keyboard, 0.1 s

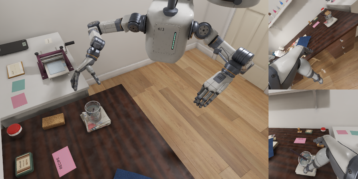R -229 609 634, 24 76 -60, -93 0 -37, 96, tips 15 -12 123, 21 105 125, 4 106 125, -13 107 122, -28 105 102. L 336 590 544, 1 100 0, 87 -1 49, 96, tips 15 12 123, 21 -106 124, 4 -106 125, -13 -107 122, -28 -104 102. Camera 826, 1 71 71, 100 -1 0

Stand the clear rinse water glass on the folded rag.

esc
